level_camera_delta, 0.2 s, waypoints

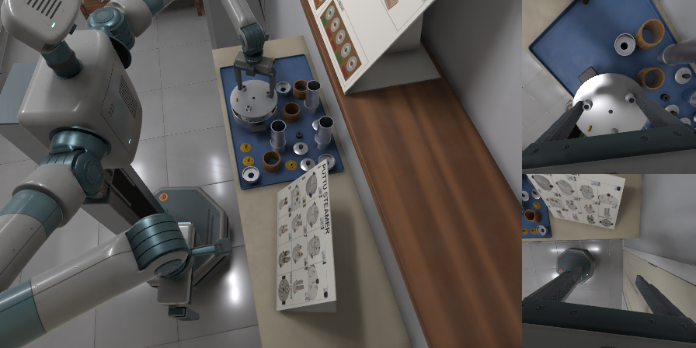R -163 735 142, 0 100 0, 1 0 -100, 128. L -58 1060 933, 0 100 0, 94 0 -34, 122. Base. Camera 1209, -3 88 47, 100 4 0

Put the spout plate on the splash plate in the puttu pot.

R500500500 L500506500499501500487 B500500500
